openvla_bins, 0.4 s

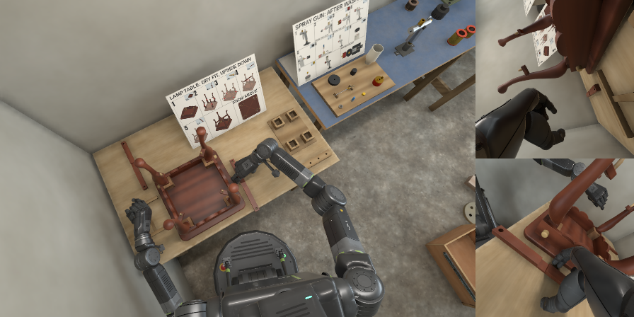R 33 81 1193, -1 31 95, -87 47 -16, 69, tips 15 5 125, 23 88 126, 7 89 126, -10 40 66, -21 39 60. L -427 192 1041, -79 -45 40, -51 86 -3, 20, tips 15 -22 124, 15 -72 125, 7 -43 74, -10 -41 66, -21 -39 59. Base. Camera 1181, 0 -31 -95

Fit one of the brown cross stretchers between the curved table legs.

127 130 131 128 131 137 106 128 139 128 128 116 128 128 115 128 128 128 128 128 128 128 128 128 128 128 128 128 53 128 128 128 128 128 128 128 128 128 128 128 128 128 128 128 128 128 128
